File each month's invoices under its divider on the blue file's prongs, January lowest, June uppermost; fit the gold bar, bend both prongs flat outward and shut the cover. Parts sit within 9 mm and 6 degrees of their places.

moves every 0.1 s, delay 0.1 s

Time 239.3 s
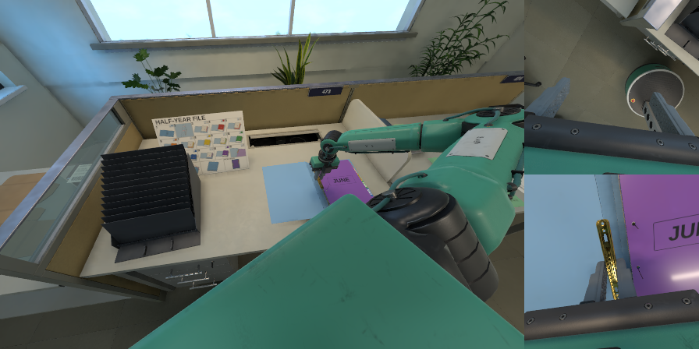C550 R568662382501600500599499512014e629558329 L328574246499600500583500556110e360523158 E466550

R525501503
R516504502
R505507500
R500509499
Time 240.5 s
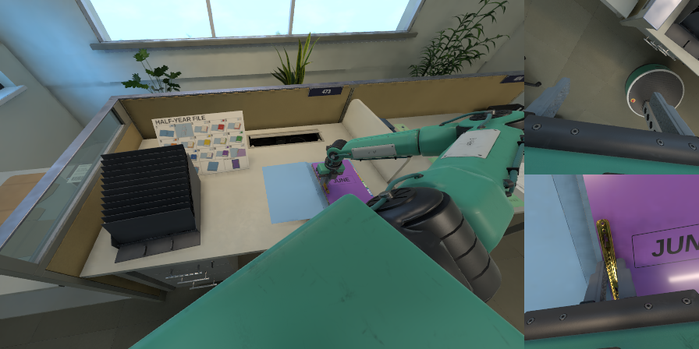C550 R576673382501600501599499513015e628562330 L328574246499600500583500556110e360523158 E466550

hold
hold
hold
hold
R501490500
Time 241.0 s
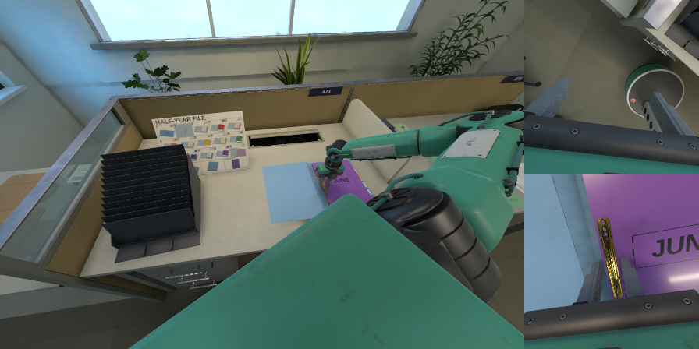C550 R576673382501600500599499514026e628562330 L328574246499600500583500556110e360523158 E466550

R501483500500497500500
R501486499500478500500
R500495499500458500500
R500499499500448500500
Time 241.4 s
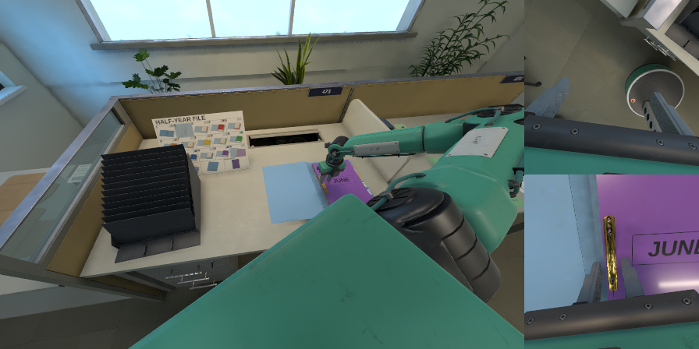C550 R576669383501600501590499543026e629559329 L328574246499600500583500556110e360523158 E466550

R500500500500446500500
R501499499500446500500
R500499499500446501500
R500499499500446501500
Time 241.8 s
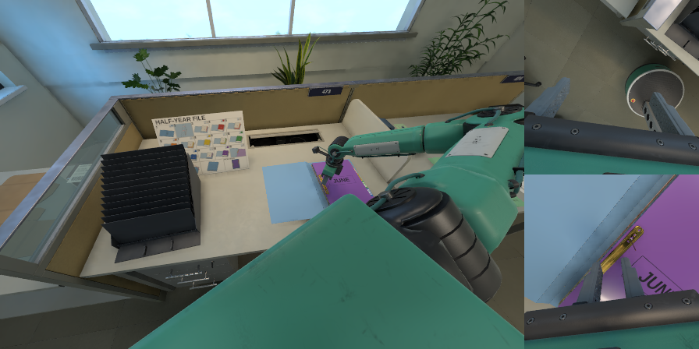C550 R576669382500600501525499597026e629559329 L328574246499600500583500556110e360523158 E466550

R500500499500449500540
R501499499500468500540
R501499499500488500540
R501499500500498500540
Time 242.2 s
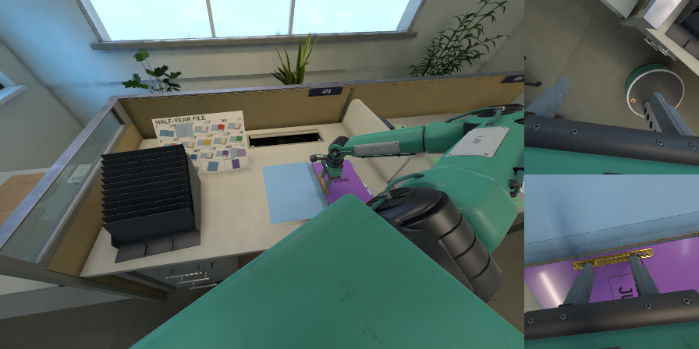C550 R576669382500600501487499599068e629559329 L328574246499600500583500556110e360523158 E466550

R500500499500500500540
R500500499500500500521
hold
hold
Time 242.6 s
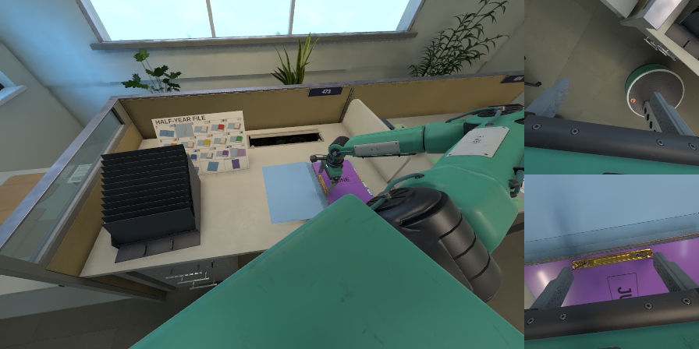C550 R576669383500600501486499599110e629559329 L328574246499600500583500556110e360523158 E466550

R500500499
R500505499
R500510499
R501514498
R501514498
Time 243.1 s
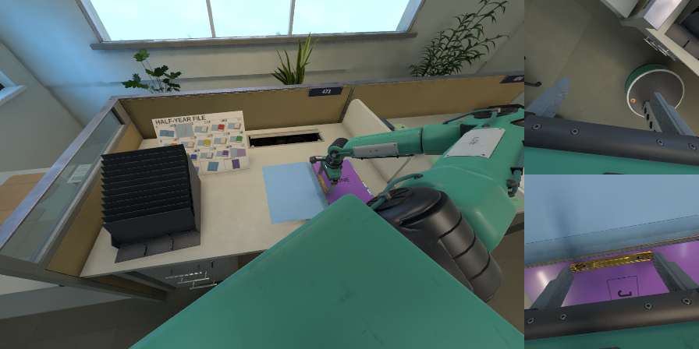C550 R576672383500600501486499599110e628561330 L328574246499600500583500556110e360523158 E466550

R501508499
R501501499
R501488499
R500473499
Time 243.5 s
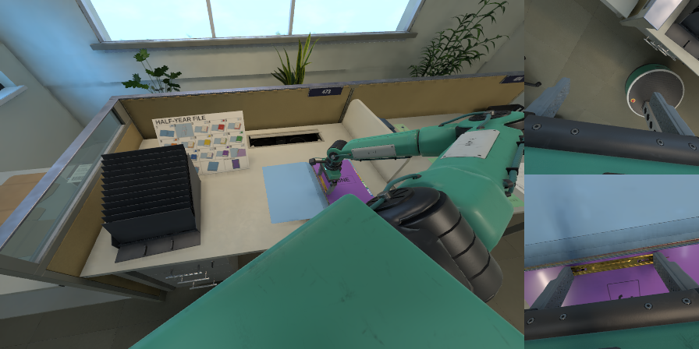C550 R576672382500600500486500599110e628561330 L328574246499600500583500556110e360523158 E466550

R500461500
R500462499
R500475500
hold
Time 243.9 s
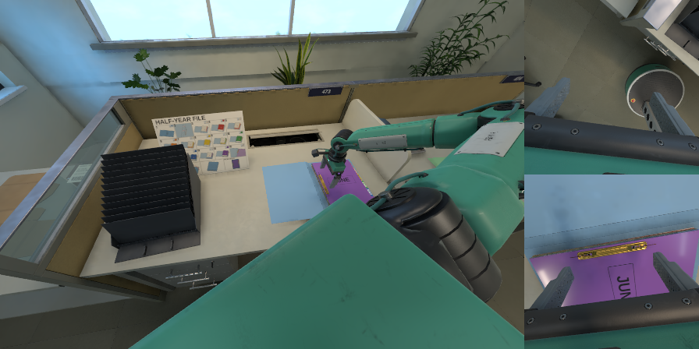C550 R576659383500600501486499599110e631553327 L328574246499600500583500556110e360523158 E466550

hold
hold
hold
hold
B499503502
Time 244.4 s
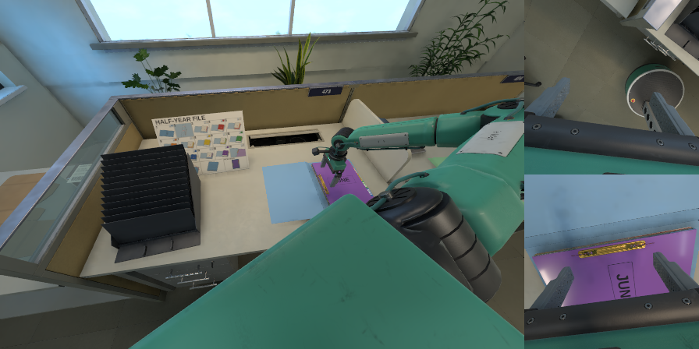C550 R576659382500600501486499599110e631553327 L328574246499600500583500556110e360523158 E466550

B495512506
B488524511
B482536517
B477546523
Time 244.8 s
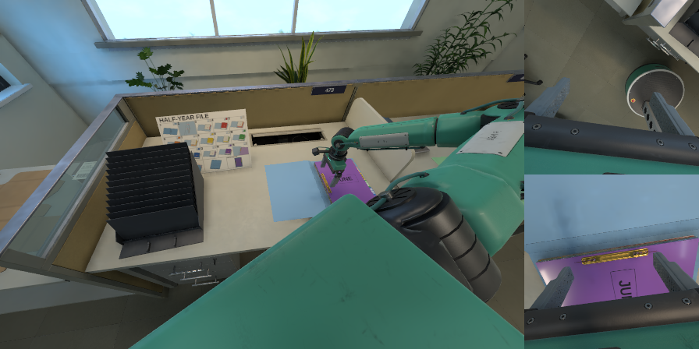C551 R575659381500600500486500599110e628553323 L327573245499600500583501556110e358524152 E466550

B474553526
B472556528
B472556528
B473553527
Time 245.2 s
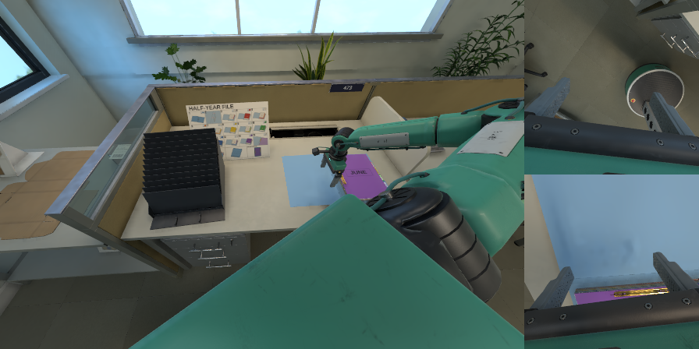C550 R576659382500600501486499599110e631553327 L328574246499600500583500556110e361523158 E466550

B477547523
B481539520
B486528514
B493515508
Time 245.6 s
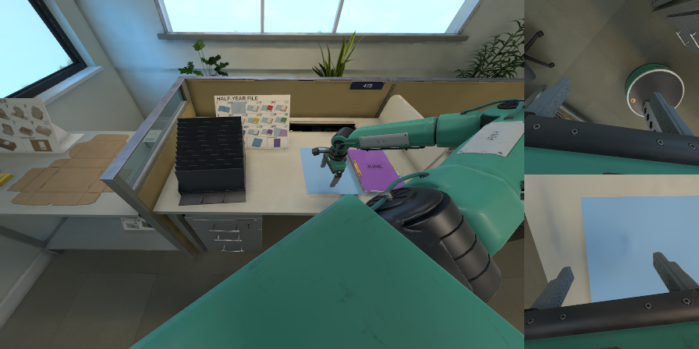C550 R576658383500600501486499599110e631554327 L328574246500600501583500556110e361523158 E466550

hold
hold
hold
hold
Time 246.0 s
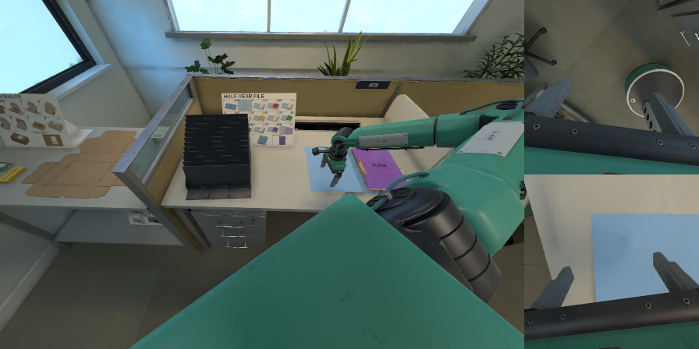C550 R576659382500600501486499599110e630553326 L328573246499600500583501556110e360523158 E466550

hold
hold
hold
hold
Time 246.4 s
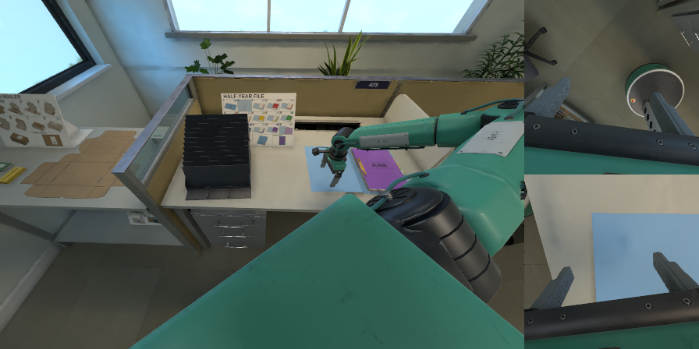C550 R576658383500600501486499599110e631553327 L328574246499600500583500556110e360523158 E466550

hold
hold
hold
R499500497500499501500
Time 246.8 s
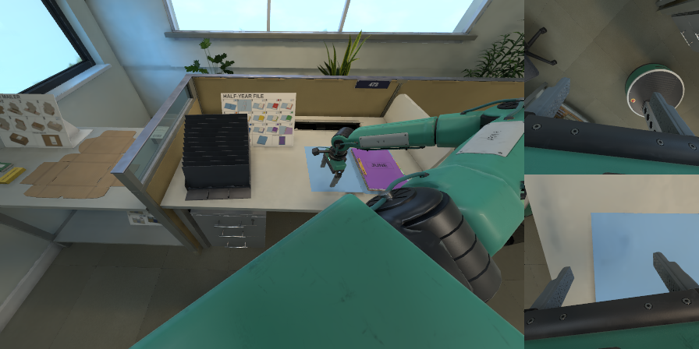C550 R576659382500600501486499599110e631553327 L328574246499600500583500556110e360523158 E466550

R496501494500498504500
R492503490499497507500
R488504486499495511500
R485505483500494514500
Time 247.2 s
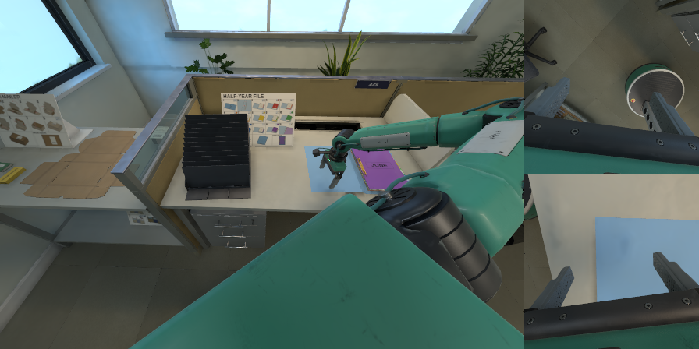C550 R573660380493600500483499599110e631552326 L328574246499600500583500556110e360523158 E466550

R483503481502495516500
R482502481504496518500
R484499482506498519500e505489490
R489497486509501518500
